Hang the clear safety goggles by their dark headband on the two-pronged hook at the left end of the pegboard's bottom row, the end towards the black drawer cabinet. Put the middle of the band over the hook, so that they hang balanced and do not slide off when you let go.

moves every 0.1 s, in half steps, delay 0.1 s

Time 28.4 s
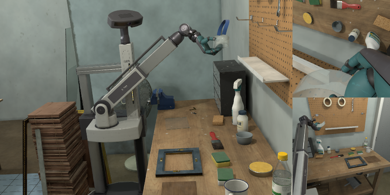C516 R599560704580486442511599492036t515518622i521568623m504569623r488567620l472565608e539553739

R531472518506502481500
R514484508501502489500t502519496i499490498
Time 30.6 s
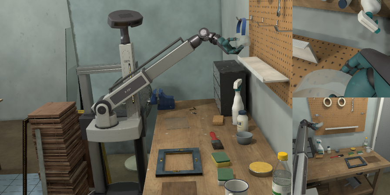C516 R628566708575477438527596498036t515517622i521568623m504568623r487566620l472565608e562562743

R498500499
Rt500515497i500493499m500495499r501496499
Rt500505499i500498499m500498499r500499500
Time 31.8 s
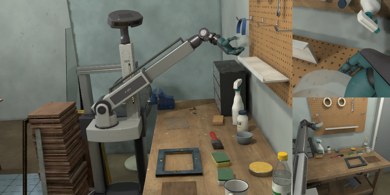C516 R628566709575477438527596498060t515507621i521582623m504582623r487581620l472579607e562562743

Rt500502501m500503500
Rt500503501
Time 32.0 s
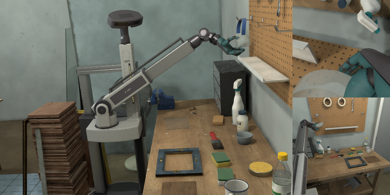C516 R628566709575477438527596498062t515507622i521584623m504584623r487585619l472586605e562562743

hold
R495498497
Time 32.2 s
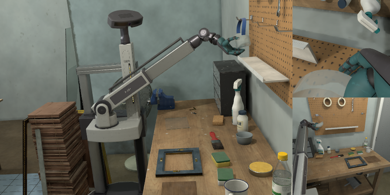C516 R628566709575477438527596498061t515509622i521585623m504585623r487586619l472586605e562562743

R478498499
R458498501
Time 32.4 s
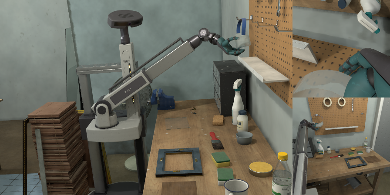C516 R626566709575477438527596498061t515509622i521585623m504585623r487586619l472586605e561563743

R438498504
R424498505
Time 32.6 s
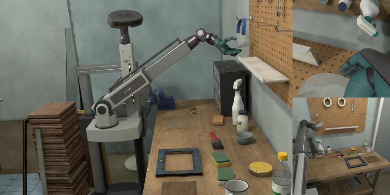C516 R620566709575477438527596498061t515509622i521585623m504585623r487586619l472586605e555563743

R416498505
R416498503
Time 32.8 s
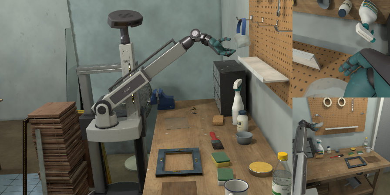C516 R613566710575477438527596498061t515509622i521585623m504585623r487586619l472586605e550563744

R418498502
R425498503
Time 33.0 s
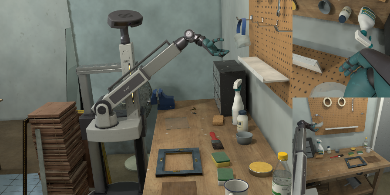C516 R602566711575477438527596498061t515509622i521585623m504585623r487586619l472586605e537564745

R441498503
R461498501
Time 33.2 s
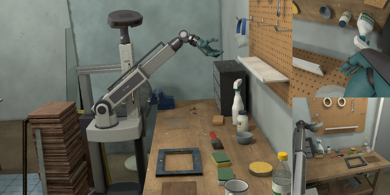C516 R595566711575477438527596498061t515509622i521585623m504585623r487586619l472586605e531565745

R480496498
hold
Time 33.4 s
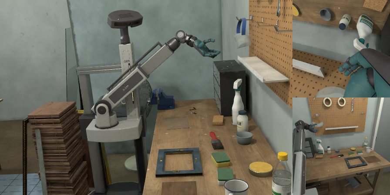C516 R593566712575477438527596498061t515509622i521585623m504585623r487586619l472586605e529565745

hold
hold
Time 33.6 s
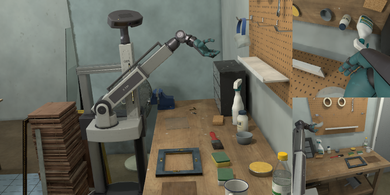C516 R593566711575477438527596498061t515509622i521585623m504585623r487586619l472586605e529565745

hold
hold
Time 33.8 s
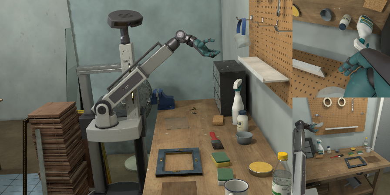C516 R593566711575477438527596498061t515509622i521585623m504585623r487586619l472586605e529565745

hold
hold
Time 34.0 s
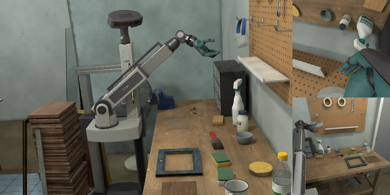C516 R593566711575477438527596498061t515509622i521585623m504585623r487586619l472586605e529565745

hold
hold
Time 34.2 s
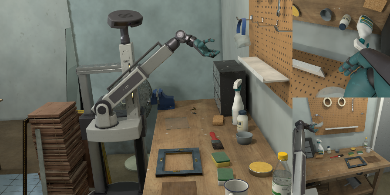C516 R593566711575477438527596498061t515509622i521585623m504585623r487586619l472586605e529565745

done
